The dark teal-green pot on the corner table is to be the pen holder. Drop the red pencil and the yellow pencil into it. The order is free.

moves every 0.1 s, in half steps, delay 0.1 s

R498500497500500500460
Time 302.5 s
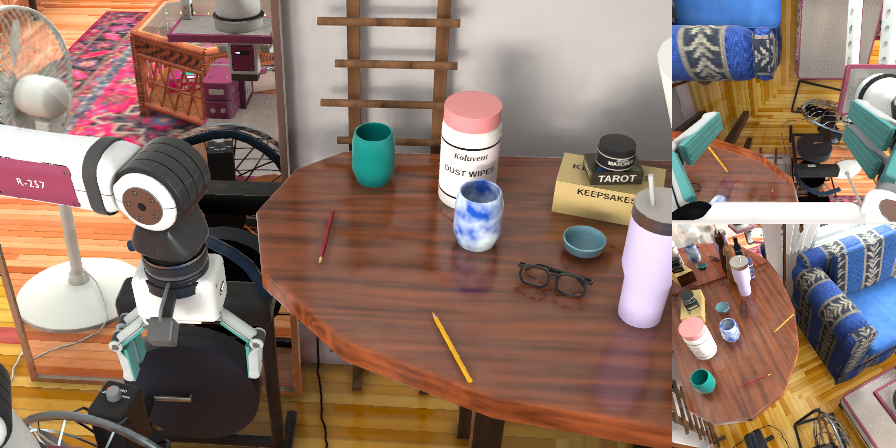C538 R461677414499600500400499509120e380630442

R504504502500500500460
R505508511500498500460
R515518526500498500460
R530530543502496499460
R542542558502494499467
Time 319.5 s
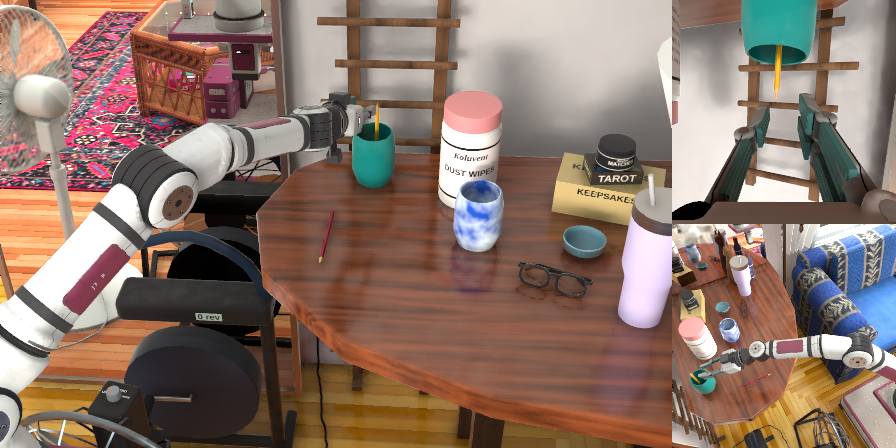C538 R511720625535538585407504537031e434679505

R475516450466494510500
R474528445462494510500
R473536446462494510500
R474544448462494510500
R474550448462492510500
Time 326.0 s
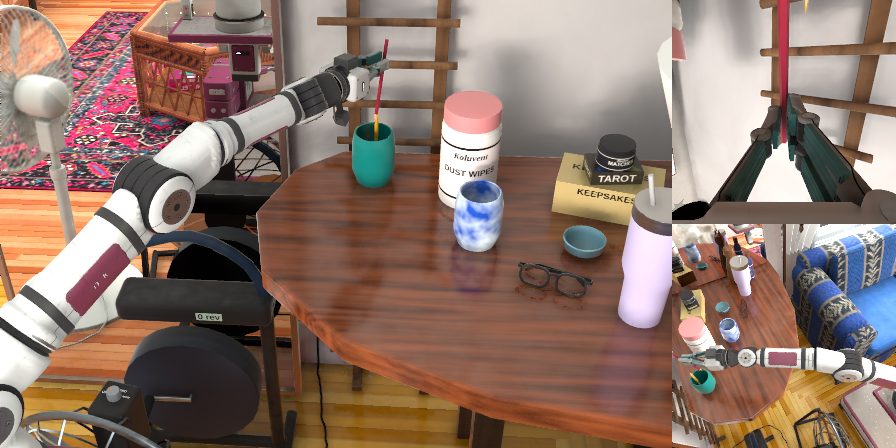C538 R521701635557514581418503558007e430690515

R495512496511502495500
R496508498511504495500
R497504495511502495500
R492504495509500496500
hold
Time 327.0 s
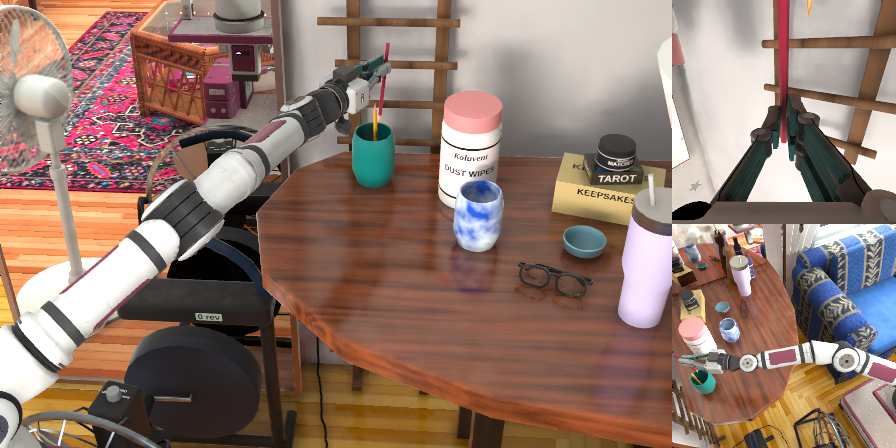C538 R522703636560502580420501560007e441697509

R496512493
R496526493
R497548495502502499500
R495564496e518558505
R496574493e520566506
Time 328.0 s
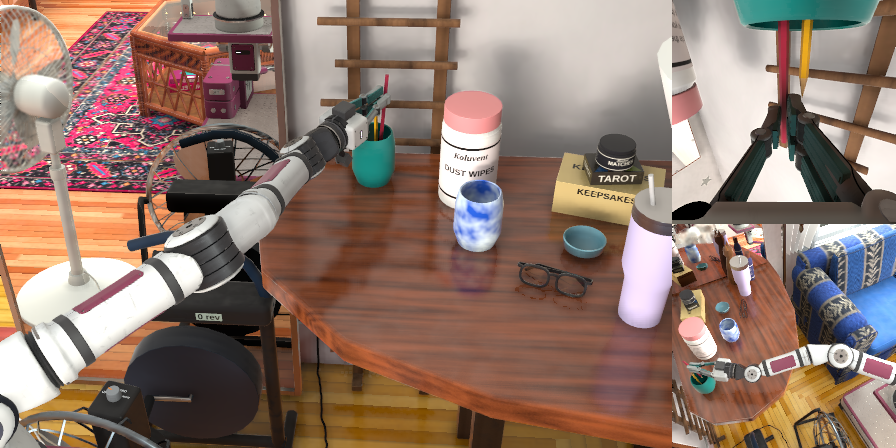C538 R521720634562495578421498562007e448711506

R491592504
hold
R498504501500500500500
hold
R501502494491502497480
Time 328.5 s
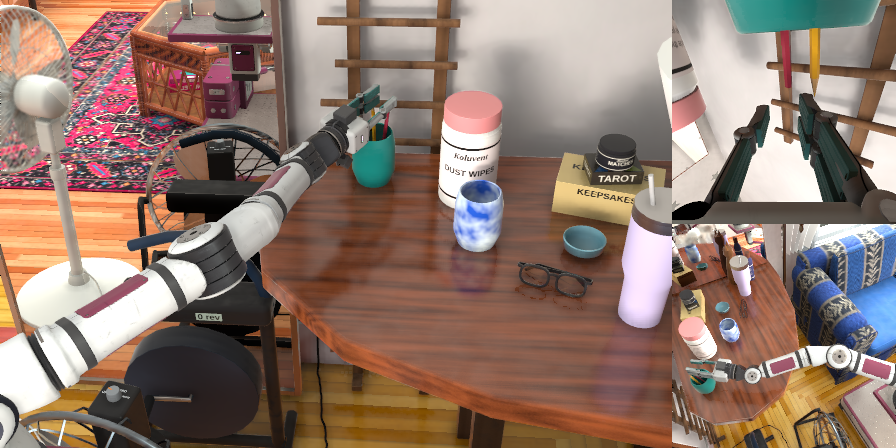C538 R522720634562490577422493562031e449714506

hold
R493504497
hold
hold
R493500493497498499520
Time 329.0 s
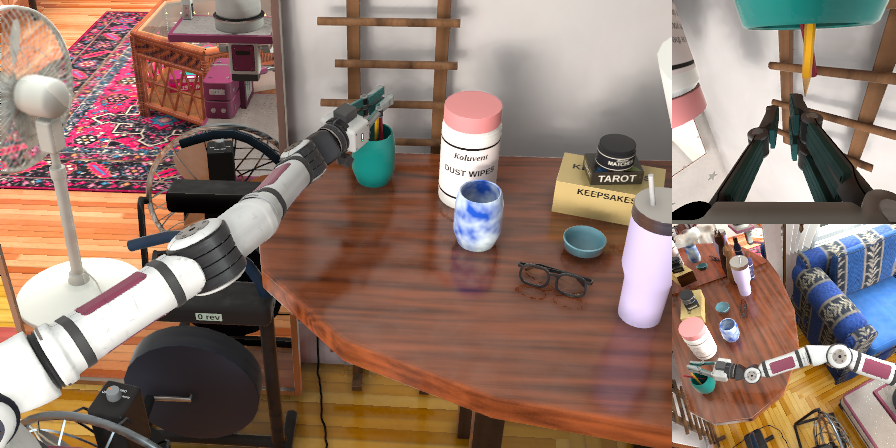C538 R522720634563492577422496563011e448712506

R489494486
R482480476
R472464468500500500540
R466454458500500500540e511452462
R461450451498500501540e512448459
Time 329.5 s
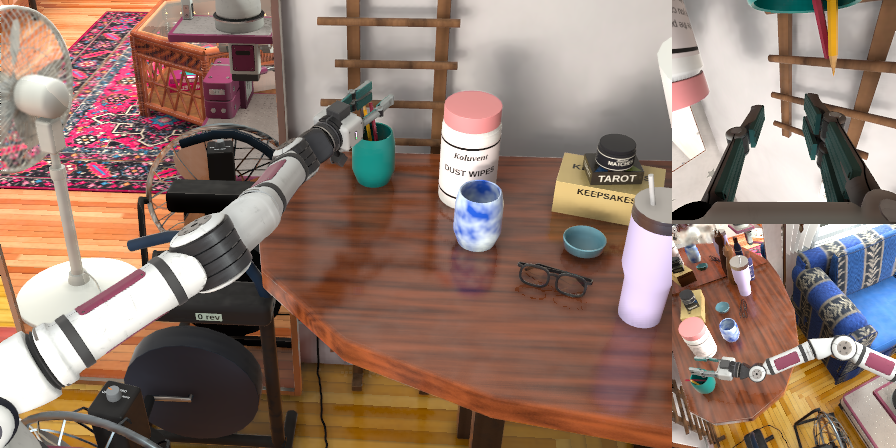C538 R518715629562493578422497562053e451705499

R465452453500500500540e505452463
R470460465500500500539e500466474
R478472476
R486482483
R494492490
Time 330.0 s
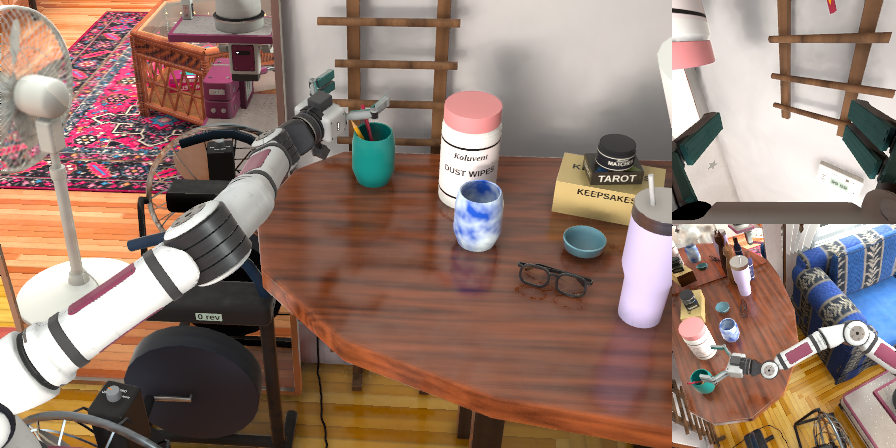C538 R511705620562493578422497562120e453691487

hold
hold
hold
hold
hold
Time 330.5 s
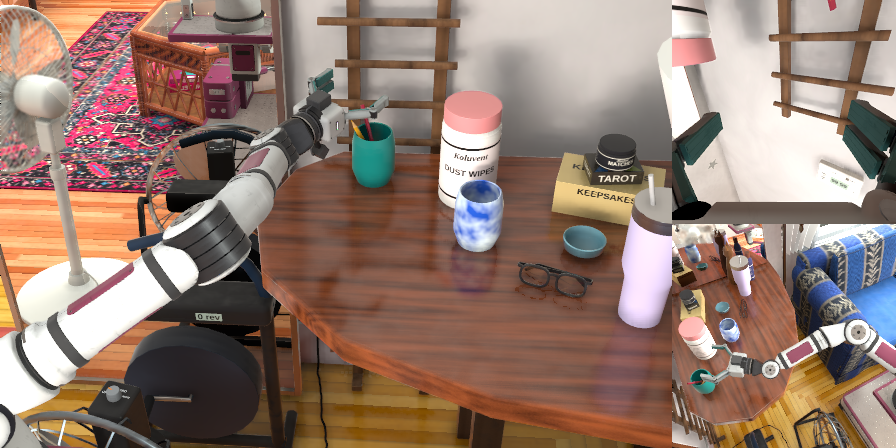C538 R510704619562493578422497562120e453690486

R497498499
hold
hold
hold
R498498497
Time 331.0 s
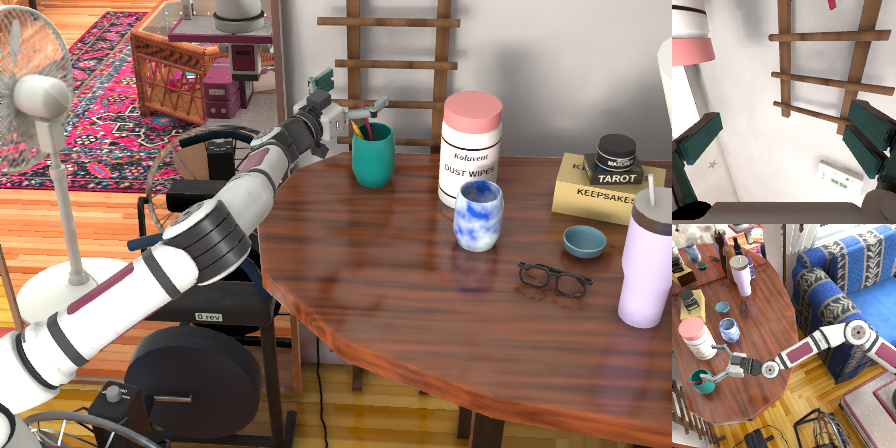C538 R510704620562493578422497562120e453690486

hold
hold
hold
hold
hold
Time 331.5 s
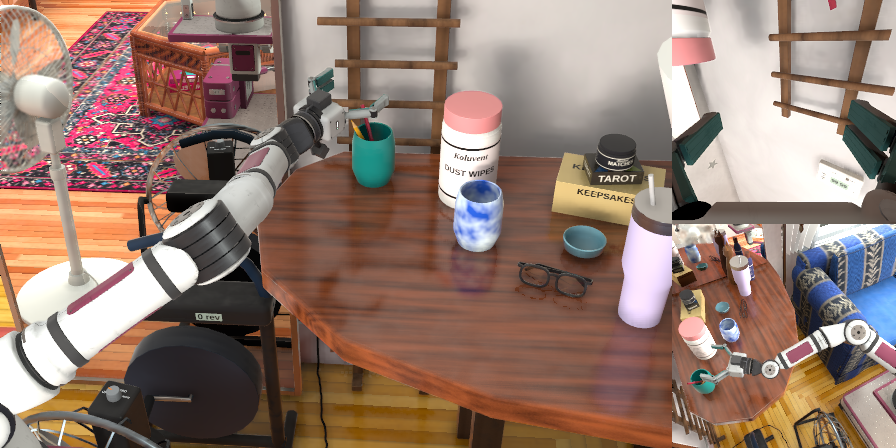C538 R510704620562493578422497562120e453690486

hold
hold
hold
hold
hold
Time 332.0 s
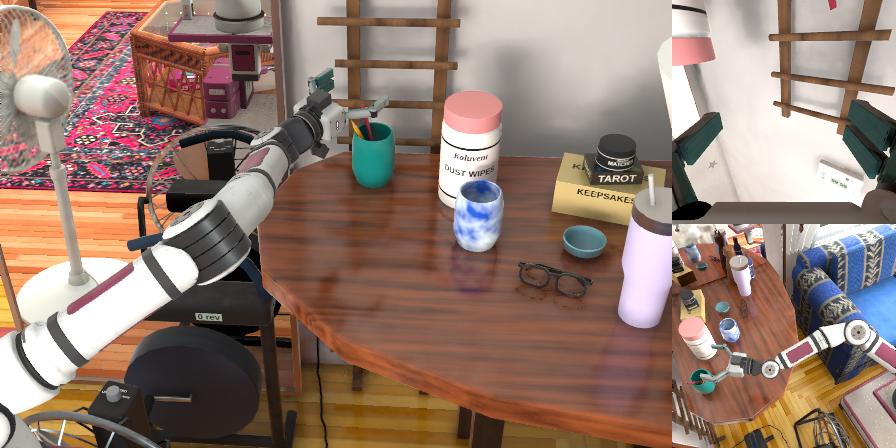C538 R510704620562493578422497562120e453690486

hold
hold
hold
hold
hold
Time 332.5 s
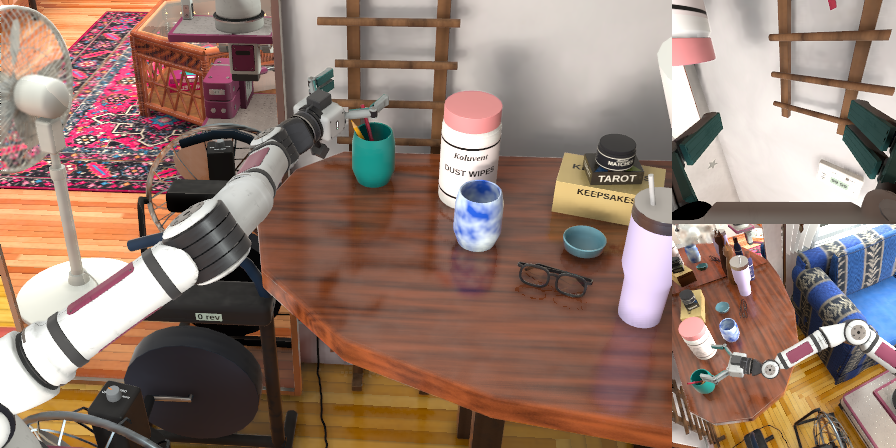C538 R510704620562493578422497562120e453690486

done
